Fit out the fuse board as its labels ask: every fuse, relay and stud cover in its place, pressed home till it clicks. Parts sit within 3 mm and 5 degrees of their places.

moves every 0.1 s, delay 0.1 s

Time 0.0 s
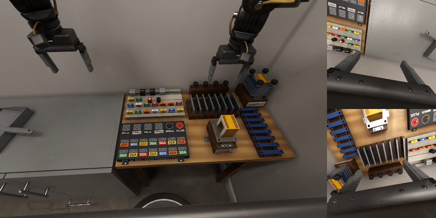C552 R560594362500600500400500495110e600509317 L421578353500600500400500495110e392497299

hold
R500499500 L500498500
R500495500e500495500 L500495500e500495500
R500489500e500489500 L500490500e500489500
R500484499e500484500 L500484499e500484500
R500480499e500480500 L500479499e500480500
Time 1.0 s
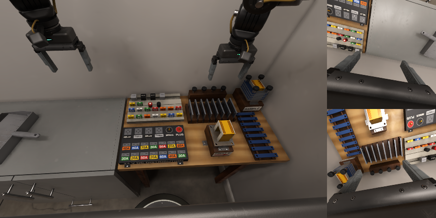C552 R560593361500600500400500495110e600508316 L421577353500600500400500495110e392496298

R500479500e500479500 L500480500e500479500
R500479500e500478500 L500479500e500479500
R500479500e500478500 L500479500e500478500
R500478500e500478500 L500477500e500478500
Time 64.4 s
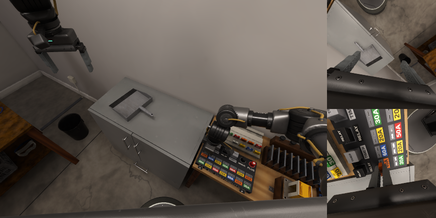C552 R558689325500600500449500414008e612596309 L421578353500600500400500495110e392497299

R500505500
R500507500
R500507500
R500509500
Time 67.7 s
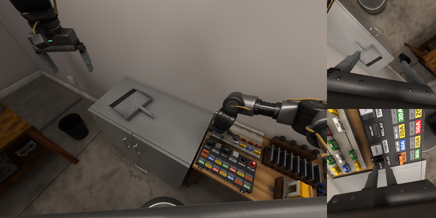C552 R568683340500600500449500414021e615589311 L421578353500600500400500495110e392497299

R529501547
R527503544
R524508538
R518512528
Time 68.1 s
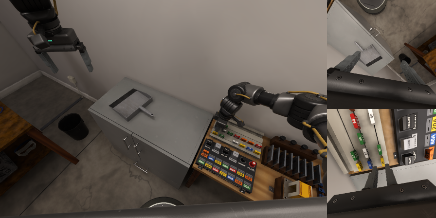C552 R579684358499600499449499414021e611586314 L421578353500600500400500495110e392497299

R511515516
R505512507
hold
R501501500
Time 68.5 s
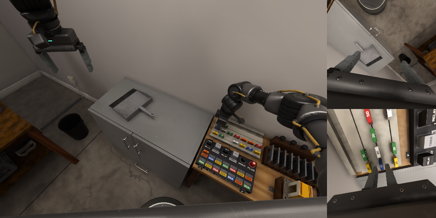C552 R583689365499600500449499414021e605588317 L421578353500600500400500495110e392497299

hold
hold
R500507500
R500514499
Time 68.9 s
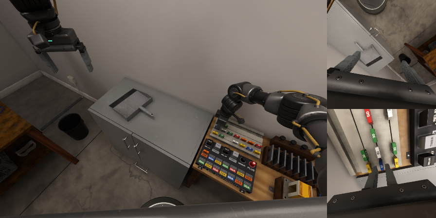C552 R584689365500600500449500414021e605588317 L421578353500600500400500495110e392497299

R499516499
R499514499
R500508500
hold
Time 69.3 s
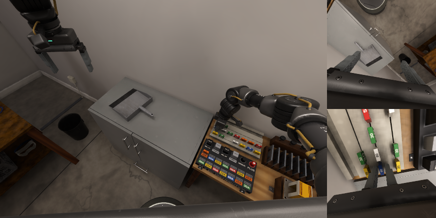C552 R584695364500600500449500414021e602592317 L421578353500600500400500495110e392497299

R500500500
R500500500500500500479
hold
hold
hold
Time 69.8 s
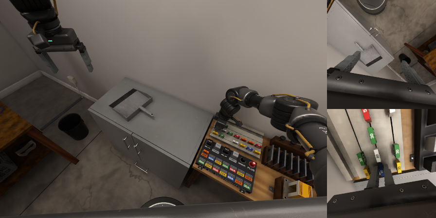C552 R584695364500600500449500414009e602592317 L421578353500600500400500495110e392497299

R499499500
R499491500
R499482498
R497472490
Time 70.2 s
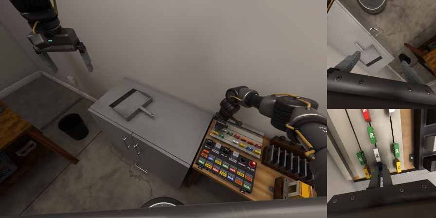C552 R583694364500600500449500414008e602592317 L421578353500600500400500495110e392497299

R493469479e528482492
R488475465
R483485454
R480494448
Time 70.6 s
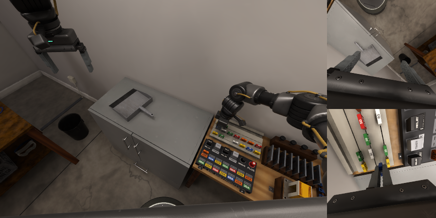C552 R581684357500600500449500414008e613586314 L421578353500600500400500495110e392497299

R479499446
R479501446
R480503447
R482508454e503511492
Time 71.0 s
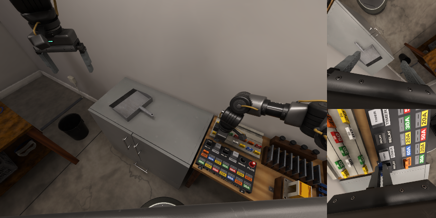C552 R573682336500600500449500414008e620589307 L421579353500600500400500495110e392497299

R486515463e499512494
R492518477
R496517489
R499511497
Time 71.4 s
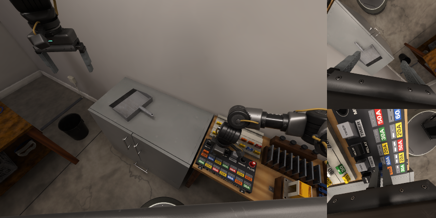C552 R567687321500600500449500414008e620593304 L421578353500600500400500495110e392497299

hold
hold
hold
R500502500
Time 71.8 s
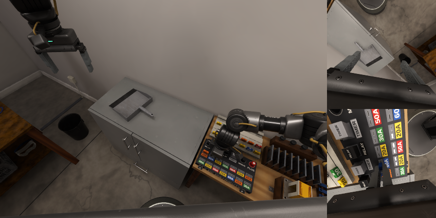C552 R567690320500600500449500414008e619595303 L421578353500600500400500495110e392497299

R500504500
R500506499
R500507500
R500510500
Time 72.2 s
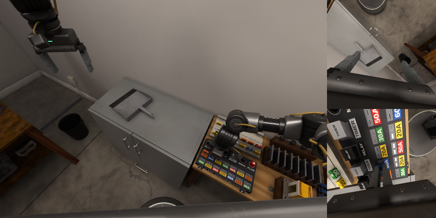C552 R567691320500600500449500414008e619596303 L421578353500600500400500495110e392497299

R500513500
R500514500
R500516500
R500513500
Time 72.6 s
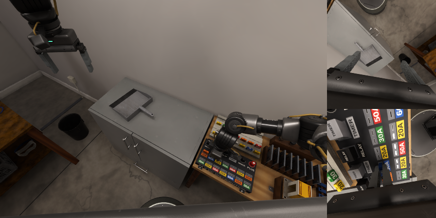C552 R567694321500600500449500414008e619598303 L421578354500600500400500495110e392497300

R500512500
R500506500
R500500500
R500499500
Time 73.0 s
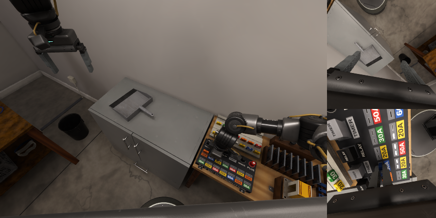C552 R567694321500600500449500414008e619597303 L421578354500600500400500495110e392497299

hold
hold
hold
hold
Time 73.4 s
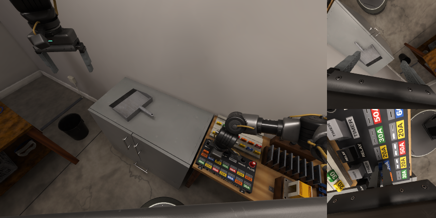C552 R567694320500600500449500414008e619597303 L421578353500600500400500495110e392497299

R500499500500500500510
hold
hold
hold
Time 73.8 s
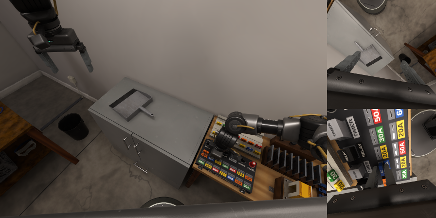C552 R567694320500600500449500414018e619597302 L421578353500600500400500495110e392497299

R500495500
R500487500
R501479505
R504474513
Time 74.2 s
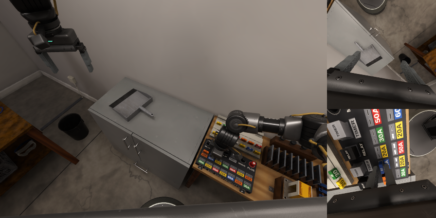C552 R567691320500600500449500414018e619596303 L421578353500600500400500495110e392497299

R509477526500500500503
R513487541
R516496551
R518500555e488489516
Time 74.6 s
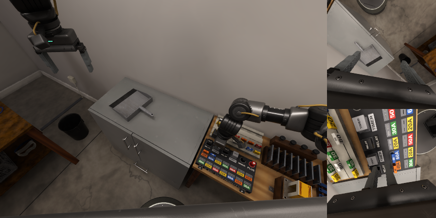C552 R571683333500600500449500414021e620591306 L421578353500600500400500495110e392497299

R517503552
R515508545
R510512532
R506514519
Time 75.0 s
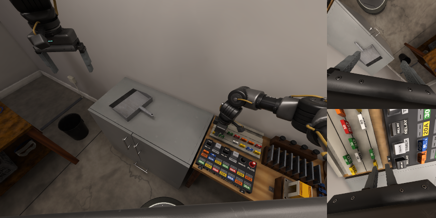C552 R577685352499600500449499414021e614588312 L421578353500600500400500495110e392497299

R503512507
R500507502
R500502500
hold
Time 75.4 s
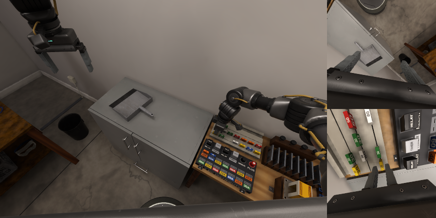C552 R578689355500600500449500414021e610590313 L421578353500600500400500495110e392497299

hold
R500506500
R500513499
R500517499
R500515499
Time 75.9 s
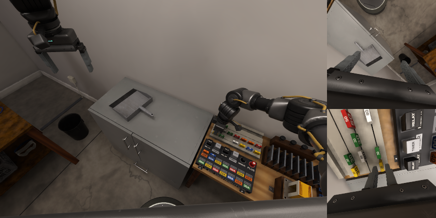C552 R578691355500600500449500414021e609591313 L421578353500600500400500495110e392497299

R500508500
R500503500
hold
R500500500500500500479
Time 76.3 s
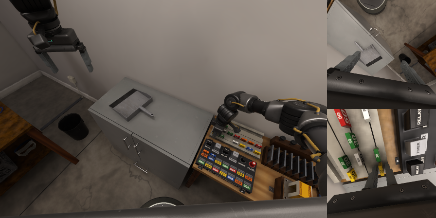C552 R578695355500600500449500414021e608593313 L421578353500600500400500495110e392497299

hold
hold
hold
hold
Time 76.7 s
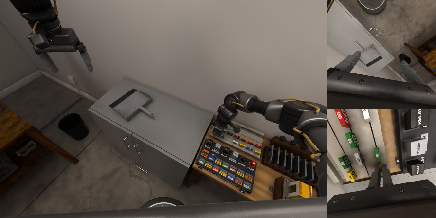C552 R578695355500600500449500414008e608593313 L421578353500600500400500495110e392497299

hold
R500499499
R500492499
R500484499
R500474493
R499470484
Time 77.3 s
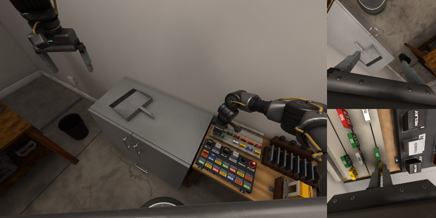C552 R578693355500600500449500414008e609592313 L421578353500600500400500495110e392497299

R498474470
R497483458e525492485
R496492452
R496497450
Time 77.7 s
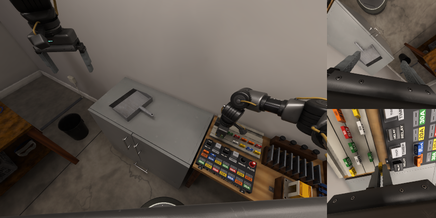C552 R577683344500600501449500414008e619587309 L421578353500600500400500495110e392497299

R496501449
R497504452
R497510458
R498515467
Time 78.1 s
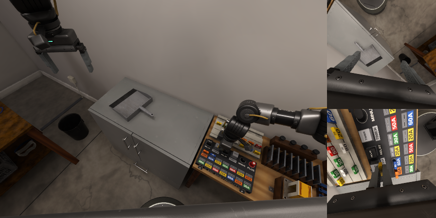C552 R576683325500600500449500414008e626589301 L421579353500600500400500495110e392497299

R498517479
R499515492
R500510498
R500504500
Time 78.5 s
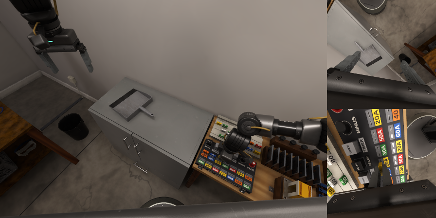C552 R575689315500600500449500414008e627593297 L421578353500600500400500495110e392497299

hold
hold
hold
R500502500
R499505500
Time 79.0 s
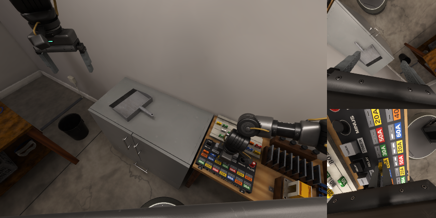C552 R575690315500600500449500414008e627594297 L421578353500600500400500495110e392497299

R499506500
R500506500
R500509500
R500513500
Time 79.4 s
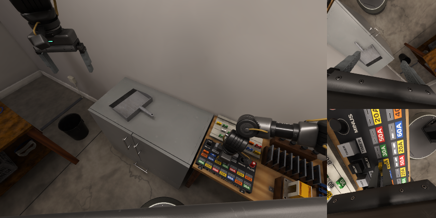C552 R575692315500600500449500414008e627595296 L421579353500600500400500495110e392497299

R500514500
R500515500e496505501
hold
hold
